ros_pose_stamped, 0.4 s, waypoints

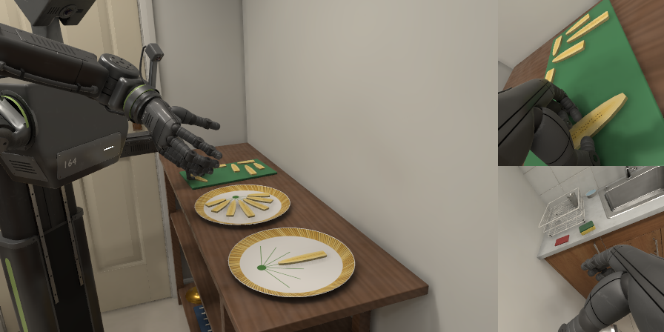R 532 -127 1206, 73 53 -43, 47 -85 -25, 81, tips 13 -10 103, 18 89 104, 3 90 105, -11 90 102, -24 88 86. L 43 549 829, 0 0 -100, -32 -95 0, 12, tips 14 -20 91, 15 -54 92, 5 -37 62, -8 -34 55, -18 -33 50. Base. Camera 851 -660 1379, -41 85 -33, 90 43 -3
right_pose: {position: {x: 0.5322, y: -0.1266, z: 1.2055}, orientation: {x: -0.834, y: -0.147, z: -0.479, w: 0.233}}
right_gripper: {position: 0.0806}
right_thumb: {thumb_x: 0.0125, thumb_y: -0.0104, thumb_z: 0.1033}
right_index: {index_x: 0.0178, index_y: 0.0890, index_z: 0.1043}
right_middle: {middle_x: 0.0033, middle_y: 0.0896, middle_z: 0.1053}
right_ring: {ring_x: -0.0106, ring_y: 0.0899, ring_z: 0.1022}
right_little: {little_x: -0.0236, little_y: 0.0879, little_z: 0.0858}
left_pose: {position: {x: 0.0434, y: 0.5486, z: 0.8290}, orientation: {x: -0.987, y: 0.160, z: 0.001, w: 0.000}}
left_gripper: {position: 0.0123}
left_thumb: {thumb_x: 0.0140, thumb_y: -0.0203, thumb_z: 0.0911}
left_index: {index_x: 0.0145, index_y: -0.0540, index_z: 0.0919}
left_middle: {middle_x: 0.0052, middle_y: -0.0365, middle_z: 0.0621}
left_ring: {ring_x: -0.0079, ring_y: -0.0336, ring_z: 0.0552}
left_little: {little_x: -0.0178, little_y: -0.0330, little_z: 0.0500}
base: {forward: 0.0000, left: 0.0000, turn_left: 0.000}

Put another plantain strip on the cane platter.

right_pose: {position: {x: 0.5322, y: -0.1265, z: 1.2055}, orientation: {x: -0.834, y: -0.147, z: -0.479, w: 0.233}}
left_pose: {position: {x: 0.0438, y: 0.5488, z: 0.8337}, orientation: {x: -0.987, y: 0.160, z: 0.001, w: 0.000}}
left_gripper: {position: 0.0000}
left_thumb: {thumb_x: 0.0142, thumb_y: -0.0252, thumb_z: 0.0896}
left_index: {index_x: 0.0150, index_y: -0.0479, index_z: 0.0896}
left_middle: {middle_x: 0.0052, middle_y: -0.0366, middle_z: 0.0580}
left_ring: {ring_x: -0.0079, ring_y: -0.0336, ring_z: 0.0518}
left_little: {little_x: -0.0178, little_y: -0.0329, little_z: 0.0480}
base: {forward: 0.0000, left: -0.0001, turn_left: 0.000}
